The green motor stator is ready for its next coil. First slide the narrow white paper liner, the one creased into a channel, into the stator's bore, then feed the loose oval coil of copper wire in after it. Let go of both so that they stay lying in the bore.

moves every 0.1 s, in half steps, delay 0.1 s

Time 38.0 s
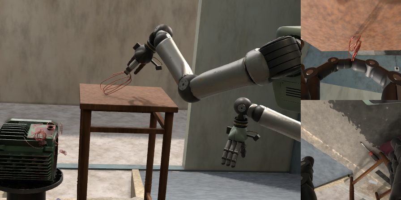C514 R605672721501600500442500419126t500425645i523574647m500574647r477574647e673630667 L480588730441577523475510404000t500510629i523417642m500495631r477411640e542583642

Li500498499r500501500
L500498500
Lr500502501
Lr500502501
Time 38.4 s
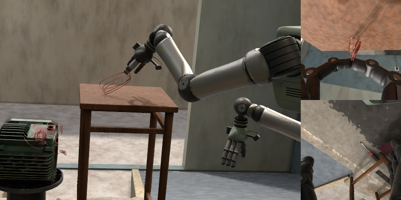C514 R605672721501600500442500419126t500425645i523574647m500574647r477574647e673630667 L479588731441577523475510404000t500510629i523414641m500495631r477412640e542583642

Lr500501501
hold
hold
hold
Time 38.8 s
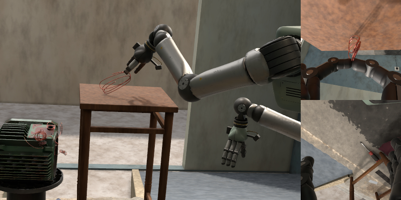C514 R605672721501600500442500419126t500425645i523574647m500574647r477574647e673630667 L479588731441577523475510404000t500510629i523414641m500495631r477413641e542583642

hold
hold
hold
L500498494501498504500
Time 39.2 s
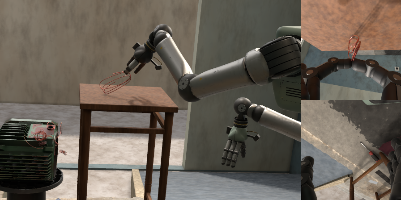C514 R605672721501600500442500419126t500425645i523574647m500574647r477574647e673630667 L479588731441577523475510404000t500510629i523414641m500495631r477414641e542583642

L499498488500496508500
L495498481501494512500
L493498475502492516500
L491500467501490518500
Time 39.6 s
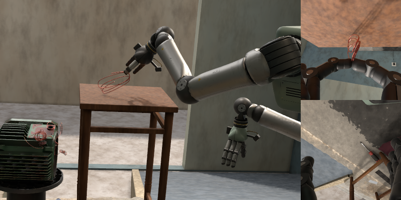C514 R605672721501600500442500419126t500425645i523574647m500574647r477574647e673630667 L478588728434572522478509403000t500510629i523414641m500495631r477414641e540584639

L490500463500490523500
L490500463500488525500
L489500464500488525500
L489498464502488522500
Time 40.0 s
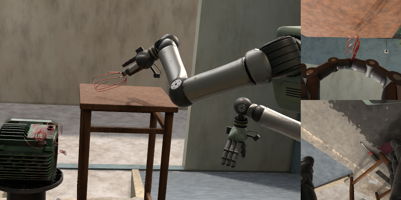C514 R605672721501600500442500419126t500425645i523574647m500574647r477574647e673630667 L476588720421560516485506401000t500510629i523414641m500495631r477414641e533585629

L488498462502488522500
L490500463500488525500
L490500463500488525500
L489500466501490520500
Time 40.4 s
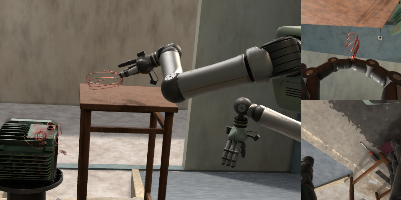C514 R605672721501600500442500419126t500425645i523574647m500574647r477574647e673630667 L473588712411544508493505400000t500510629i523414641m500495631r477414641e526580620

L491498471500492516500
L494498479499494513500
L496498486500494508500
L500498494
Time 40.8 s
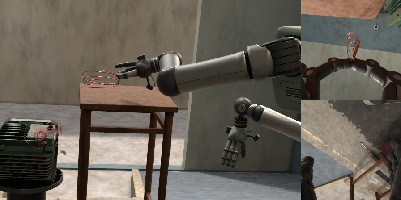C514 R605672721501600500442500419126t500425645i523574647m500574647r477574647e673630667 L471588706406534503498505400000t500510629i523414641m500495631r477414641e522573615

hold
hold
hold
L500498500501500502500
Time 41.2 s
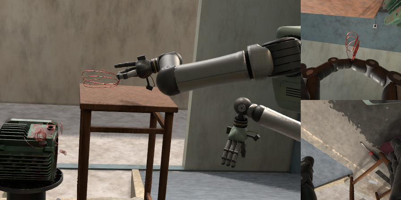C514 R605672721501600500442500419126t500425645i523574647m500574647r477574647e673630667 L471588706406533502499505400000t500510629i523414641m500495631r477414641e522573615

hold
hold
hold
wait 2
L503500489
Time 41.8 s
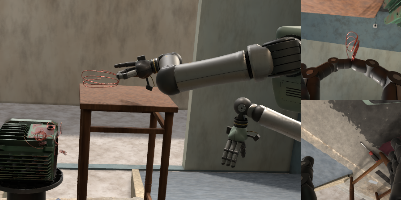C514 R605672721501600500442500419126t500425645i523574647m500574647r477574647e673630667 L471588706405532502499505400000t500510629i523414641m500495631r477414641e521572615

L504504476
L501510456498498501500
L503516439499496502500
L503520425499494502500
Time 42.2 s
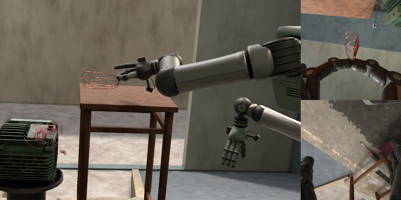C514 R605672721501600500442500419126t500425645i523574647m500574647r477574647e673630667 L471589701405532502500505400000t500510629i523414641m500495631r477414641e520573610

L503522417499494502500
L504524410497494503500
L502524413497494503500
L503530415496492501500i500501501r500501500
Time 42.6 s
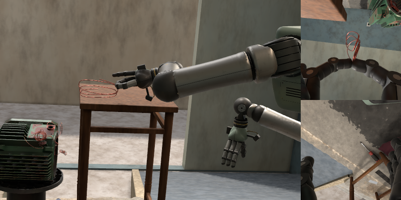C514 R605672721501600500442500419126t500425645i523574647m500574647r477574647e673630667 L472594686405531498503504400000t500510629i523414641m500495631r477414641e518574595

L504536418498492501500
L504544427499494502500i500500501
L501552432499494502500i500499500
L500562438499494502500r500499500
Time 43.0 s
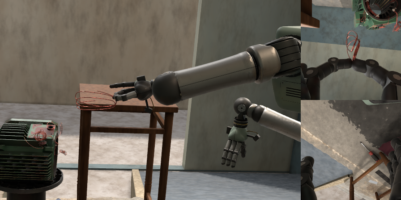C514 R605672721501600500442500419126t500425645i523574647m500574647r477574647e673630667 L472603665405529493508502400000t500510629i523414641m500495631r477415641e518573581

L502568444499494502500i500499499
L500572444499496502500
L499570447499496502500
L499570449499494502500i500501500
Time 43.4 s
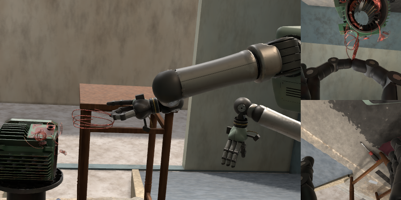C514 R605672721501600500442500419126t500425645i523574647m500574647r477574647e673630667 L472618653404527489511501401000t500510629i523413641m500495631r477414641e518570575

L497566455499496502500
L493566465499496502500
L491562471
L491552480498498501500
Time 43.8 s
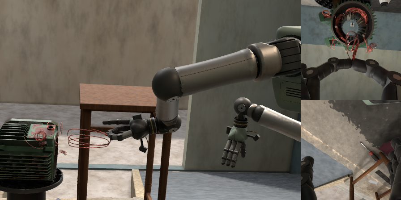C514 R605672721501600500442500419126t500425645i523574647m500574647r477574647e673630667 L470634643404525486515500401000t500510629i523415641m500496631r477414641e518569576

L490544486498498501500
L494530491
L497520495
L499508498500500500500
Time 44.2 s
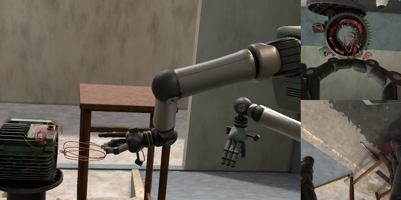C514 R605672721501600500442500419126t500425645i523574647m500574647r477574647e673630667 L468644639404524484516500401000t500510629i523415641m500496631r477414641e518571580

hold
hold
Li500499500
hold
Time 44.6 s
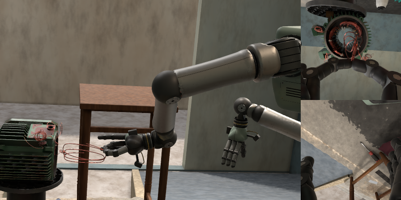C514 R605672721501600500442500419126t500425645i523574647m500574647r477574647e673630667 L468645639404524484516500401000t500510629i523415641m500496631r477414641e518572581

hold
hold
hold
hold
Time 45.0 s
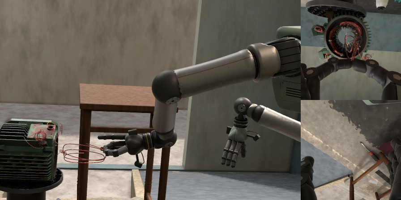C514 R605672721501600500442500419126t500425645i523574647m500574647r477574647e673630667 L468645639404524484516500401000t500510629i523413641m500496631r477414641e518572580

hold
hold
hold
hold
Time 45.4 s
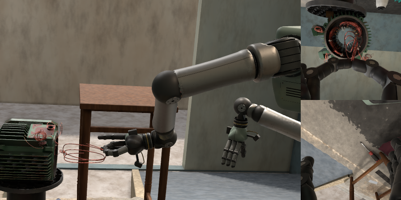C514 R605672721501600500442500419126t500425645i523574647m500574647r477574647e673630667 L468645639404524484516500401000t500510629i523413641m500496631r477414641e518572580

hold
hold
hold
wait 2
L491498498
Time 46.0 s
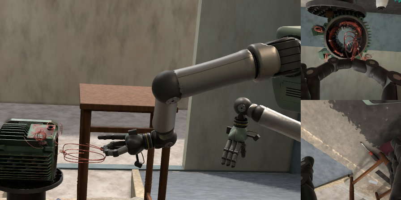C514 R605672721501600500442500419126t500425645i523574647m500574647r477574647e673630667 L468645639404524484516500401000t500510629i523413641m500496631r477414641e518572580

L481498497501498502500
L466500496
L451500496498498501500
L443498494498498501500
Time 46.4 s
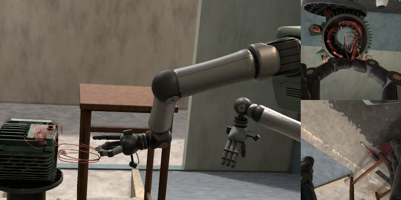C514 R605672721501600500442500419126t500425645i523574647m500574647r477574647e673630667 L462646638404524483517500401000t500510629i523413641m500496631r477414641e518571581

L440498493499498502500i500501500
L442500492
L445500494500498500500i500502501m500506496r500501500
L447500493503498497500t500496498i500504502m500507496r500502501
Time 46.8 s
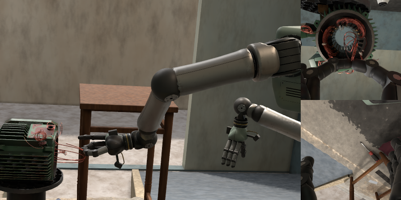C514 R605672721501600500442500419126t500425645i523574647m500574647r477574647e673630667 L448646637404523481519499402000t500510629i523415641m500496631r477414641e517571584

L451502494505500495500t500495497i500505503m500508495r500504502
L455500495507500494500i500505503m500509495r500505503
L458502496509502494500t500494497i500504502m500510494
L465504499511508495500t500495497i500503501m500508495r500504502
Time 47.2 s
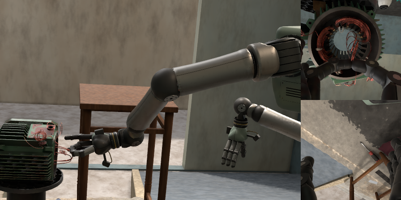C514 R605672721501600500442500419126t500425645i523574647m500574647r477574647e673630667 L437647636406527481520502402000t500510629i523419644m500496631r477418643e517571585

L470504504514512496500r500502501
L472506505516514498500t500496498i500501500m500507496
L475508508518518497500t500497498i500499499m500506497
L475510508518520497500t500496499m500506498r500501500
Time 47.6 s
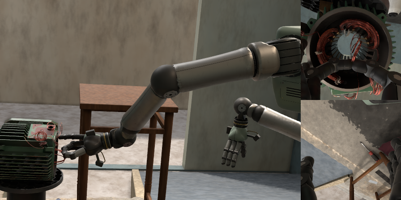C514 R605672721501600500442500419126t500425645i523574647m500574647r477574647e673630667 L431649636405531493511512401000t500511628i523422645m500497629r477419644e517568584

L468516510516520498500t500495499i500499500m500506498e501502496
L464518511514522498500t500494500m500507498r500501500e504514493
L461520516514522496500t500493501i500501501r500502501e507522494
L471512514512520499500m500507497e510520491
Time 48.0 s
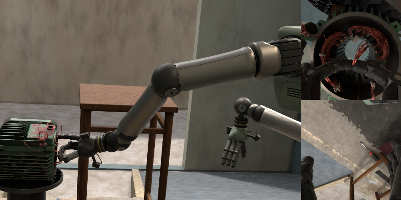C514 R605673721501600500442500419126t500425645i523574647m500574647r477574647e673630667 L426652639406533511497523403000t500510628i523421644m500498629r477419644e517567581

L488502503510518499500m500508496e508518483
L493500498508514500500e507514486
L494500502506510500500t500495498m500507496
L498500499502506499500t500499498i500494497m500502497r500496498
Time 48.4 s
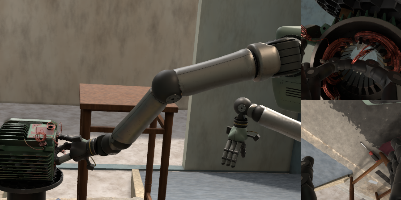C514 R605672721501600500442500419126t500425645i523574647m500574647r477574647e673630667 L423653640408533523487530406000t500510629i523422645m500497630r477420644e518571579

L500498500t500505500i500485491m500493500r500489494
Lt500509500i500482489m500487500r500481488
Lt500509501i500483489m500487501r500482487
L502496501i500487491m500490500r500489491
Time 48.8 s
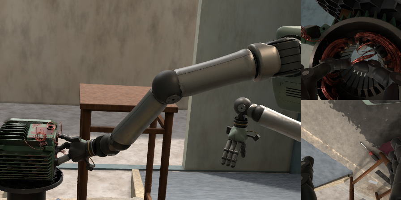C514 R605672721501600500442500419126t500425645i523574647m500574647r477574647e673630667 L422654640409533526484531406008t500515629i523407637m500489630r477406637e518571578

Lt500503500m500496500r500495495
L502496499m500499500r500498498
Lr500498498
L504490499498500499500i500498498
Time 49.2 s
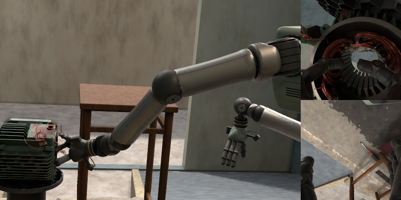C514 R605672721501600500442500419126t500425645i523574647m500574647r477574647e673630667 L422654640409533526484531406018t500519629i523399631m500482630r477403634e518571578

L506484498493500498500
L509474496487502497500
L512470497484502496500
L509472496486502495500
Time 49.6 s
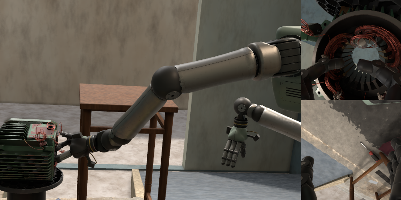C514 R605672721501600500442500419126t500425645i523574647m500574647r477574647e673630667 L424650640410536525484525404019t500519629i523399631m500482630r477405635e517568576

L508480498491502496500
L504488499495500497500
hold
hold
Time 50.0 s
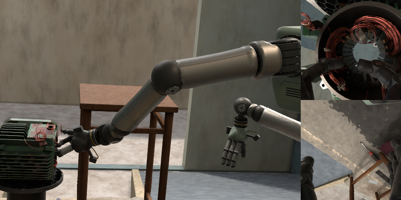C514 R605672721501600500442500419126t500425645i523574647m500574647r477574647e673630667 L425647639411540523484519403019t500519629i523399631m500482630r477405635e517563572

hold
L507502504501504498500
L515508509500508494500
L523518510501512487500
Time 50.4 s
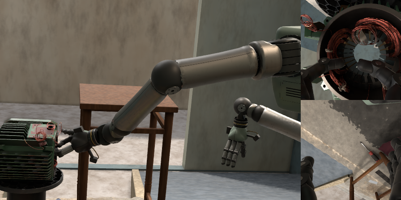C514 R605672721501600500442500419126t500425645i523574647m500574647r477574647e673630667 L426648640412541525482520404019t500519629i523399631m500482630r477405635e517563572

L527524516504516483500
L525530516504516483500
L518534512502514485500
L511538510503510487500
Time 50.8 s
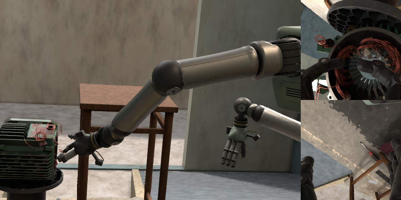C514 R605672721501600500442500419126t500425645i523574647m500574647r477574647e673630667 L430653643420550534475524406019t500519629i523399631m500482630r477405635e517563570

L505536505501508489500
L503526503500506492500
L502516501500504494500
hold
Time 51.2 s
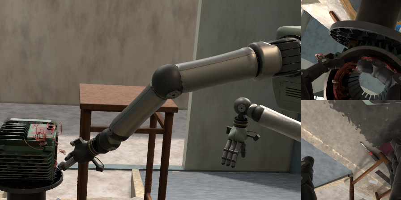C514 R605672721501600500442500419126t500425645i523574647m500574647r477574647e673630667 L432662645427556539471527408019t500519629i523399631m500482630r477405635e518566572

L502500499
hold
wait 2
L498496499
L492496500
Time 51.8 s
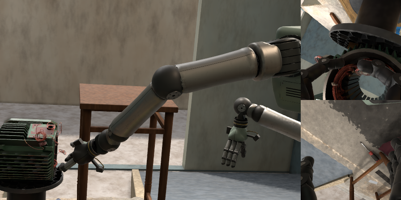C514 R605672721501600500442500419126t500425645i523574647m500574647r477574647e673630667 L432662645428557540471528408019t500519629i523399631m500482630r477405635e518567573

L490496501
L491498498
L491498498
L489496499
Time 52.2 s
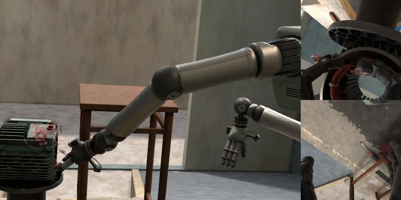C514 R605672721501600500442500419126t500425645i523574647m500574647r477574647e673630667 L429662644428557540471527408019t500519629i523399631m500482630r477405635e518567574

L492496500
L491496498
L491494498
L489494499
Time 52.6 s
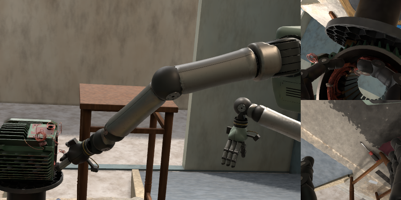C514 R605672721501600500442500419126t500425645i523574647m500574647r477574647e673630667 L427662644428557540471527408019t500519629i523399631m500482630r477405635e518568575

L489494499
L491494498t500500501
L493492498
L493492498
